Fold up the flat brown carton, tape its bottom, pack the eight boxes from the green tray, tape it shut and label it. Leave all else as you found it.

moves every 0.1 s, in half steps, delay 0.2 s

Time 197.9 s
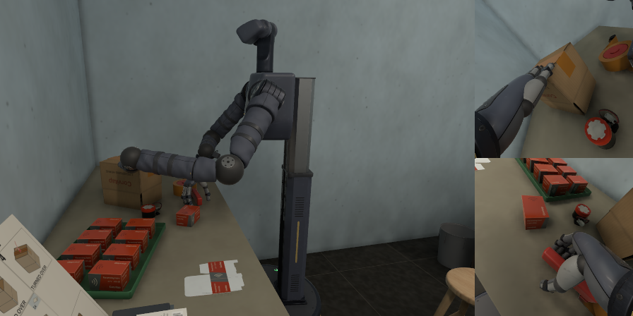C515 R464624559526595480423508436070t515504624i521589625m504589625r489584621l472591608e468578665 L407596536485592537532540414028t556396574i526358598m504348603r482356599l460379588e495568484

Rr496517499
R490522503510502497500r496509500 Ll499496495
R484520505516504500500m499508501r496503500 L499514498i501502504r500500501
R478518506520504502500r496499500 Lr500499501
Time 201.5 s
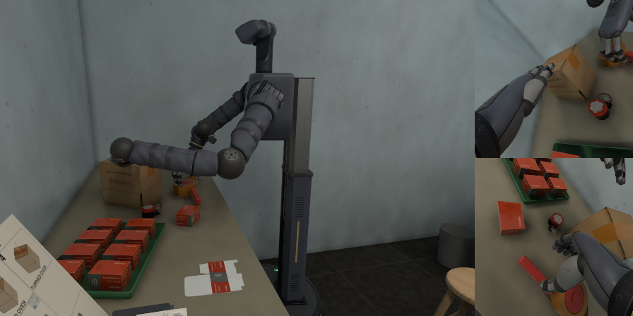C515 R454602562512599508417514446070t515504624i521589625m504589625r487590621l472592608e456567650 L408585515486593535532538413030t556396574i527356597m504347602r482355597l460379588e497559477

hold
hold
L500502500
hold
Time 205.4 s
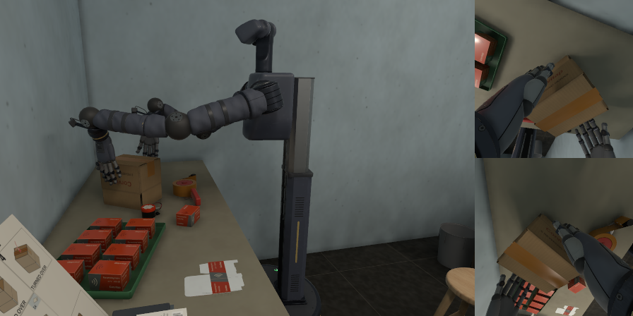C515 R394577587473542413510591541030t557604574i527643597m505653602r482645597l461621588e457567666 L384578558530541586514409538030t556396574i526356597m504347602r482355597l461379588e453539515

R500504496500500500500
hold
Rt500501500
hold
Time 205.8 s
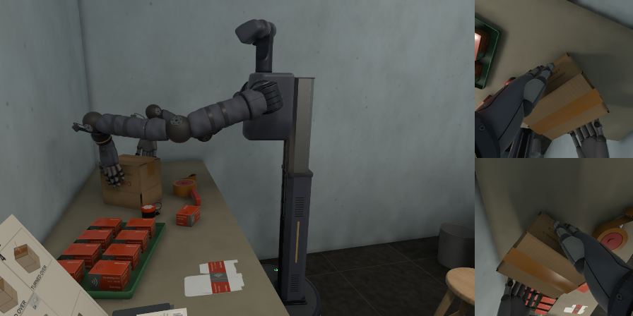C515 R392581583470541414513591539030t556603574i527643597m505653602r482645597l461621588e459569662 L385581561530541586513409538030t556396574i526356597m504347602r482355597l461379588e453541517

hold
R502498499 L501500497
hold
hold
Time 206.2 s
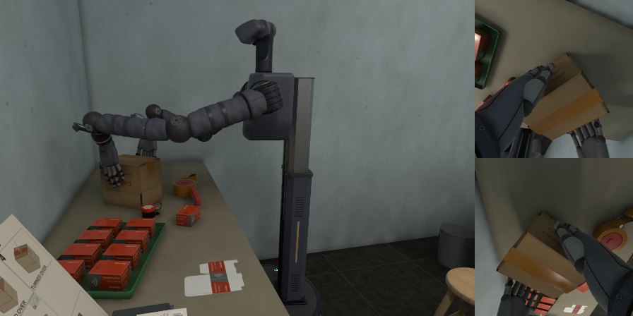C515 R392581583470541414513591539029t556604574i527643597m505653602r482645597l461621588e459569662 L384581561530541586513409538030t556396574i526356597m504347602r482355597l461379588e453541517

hold
R495500480500502500500 L506500515
R489500462 L511500531499502503500
R487500459 L513500534
R488500468 L512500528
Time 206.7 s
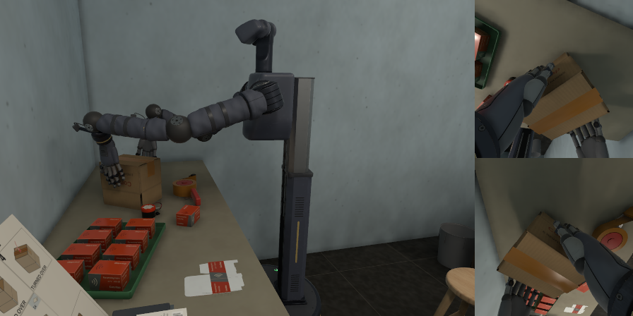C515 R392581580469541414514591539029t556604574i527643597m505653602r482645597l461621588e458569659 L385581564531541586514409539030t556396574i526356597m504347602r482355597l461379588e454543517

R494500482 L507498517
R500496493499502503500 L505496509504500502500r500501501
R512480493505502520500 L512480505510502517500l499499498
R524460490512504540500m500498502r500498502l499501498 L524462502517504534500i500502502m500502503l499499498e545538430
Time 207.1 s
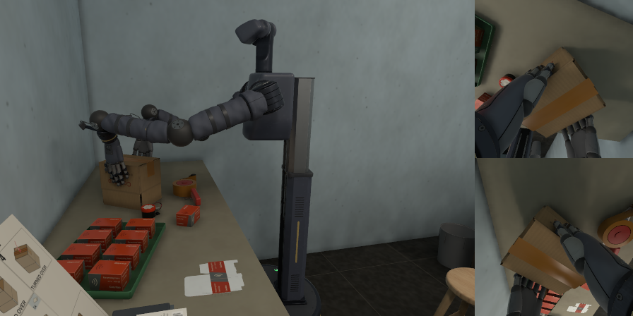C515 R390581576469542415514591540031t556604574i527644596m504655600r482646596l461622586e456567655 L387581567530542585515409540031t556396574i527355595m505345600r482354596l461378587e455545516

R534454487515506549500m500498503 L534456499523506547500r500502502l499499497
R538464485518506554500i500498502 L537464497525506555500l499499497
R536480486521506560500m500497503r501498502l499501498e512512516 L537480497528506556500l499499497
R534498487520506562500m500498502l499501497e523526507 L536498498529508557500i501502502r501502502l499499496
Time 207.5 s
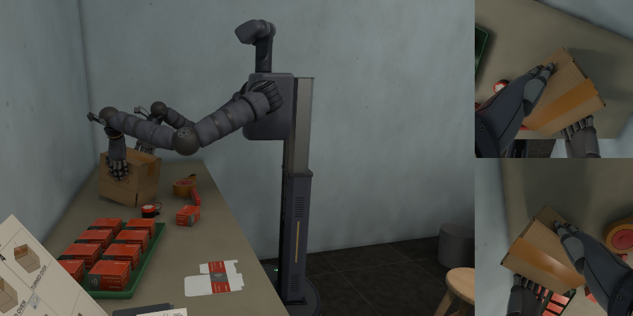C515 R394575575457542420494587548031t556604574i527645596m504655600r482646596l460622586e458569658 L390575567523541588537412531031t556396574i527355596m504345600r482354596l461378587e463551504

R531514486519504561500i500498502m500498503r501498503l499501497e550552490 L531514498529508557500r501502503
R530528485521504560500m500497503l500501496e570570477 L530530499531508556500i500503503l500500498
R529542486523506559500i500498503m500497503l500502495e582572478 L530544499532510555500m499503503l501501501
R525558488523506556500t500500501i500497503e581562485 L525560499531510554500
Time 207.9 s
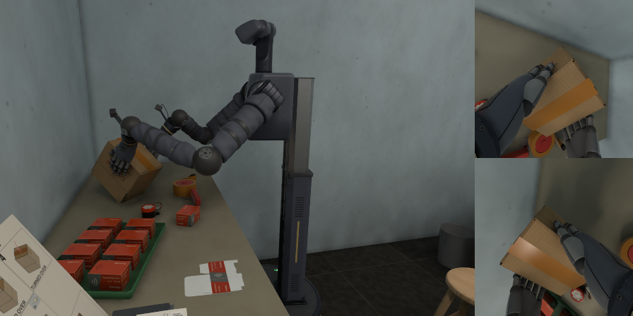C515 R401575573436530430458563565030t556604574i527644596m504655601r482645597l460622586e467578657 L397574565510530595577437512031t556396574i527355595m505345600r483354596l460377584e486568491

R521566488521502552500i500497504m500497504l500499502e574546492 L517568502529508550500i500503504m499504504l500501503
R515568489518502547500m500497504l500499503e583546484 L514572504525506543500m500504505r500502503
R511562491514502540500t499500501l500498503e616554460 L509566504521504536500i501504504m500504505l500499500
R513540502506502526500r500498502l500500501e615544458 L502542496517500520500i501504505m500505505r500503503
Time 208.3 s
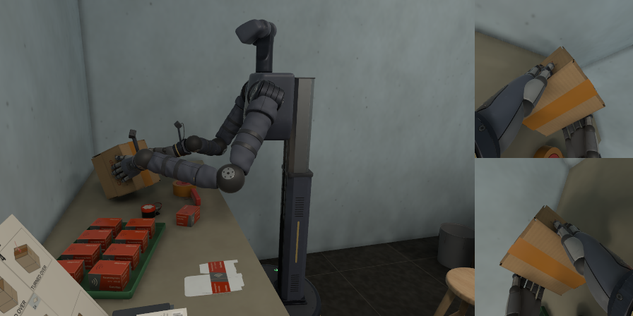C515 R405585572424517437444533576030t556604574i527644596m504654601r483645597l460624582e480587655 L401585564507516599594467499030t556396574i526356595m504345600r482354597l460378585e498579496

R514514513497504511500i500498502m500497503e587526470 L496514489512498505500m500505505r501506506
R512500521491506505500t501500499r500498502e573516474 L488502484508494498500r501504504
R507500528490508499500i500501499r500501499e565512473 L483498482505492493500i500499498m500499499r500498497
R492490530484506477500i500502498m500502498e519504493 L475488494491498473500i499497497m500497497r500496495
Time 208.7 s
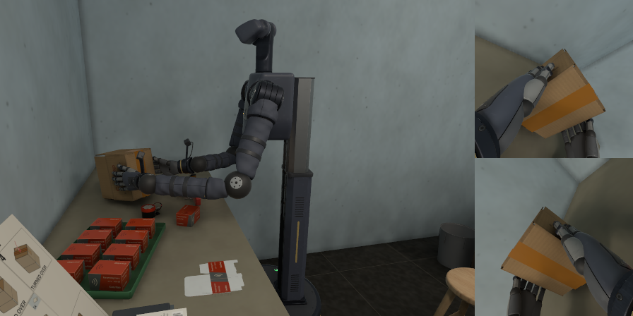C515 R407593573420505440442517580028t555604575i527642599m504652604r483644599l460623585e501596647 L401593562504505600599483497027t556396574i527359600m504350605r482358601l460377585e503587505

R477478528474500452500t499500500e470496508 L467476508476504451500m500497497
R466474525466496439500t499500500e442488508 L461472513466506439500m500498498
R463476524465494432500e426480504 L460476514463504433500
R462476522464492431500e407470508 L458478515462504432500
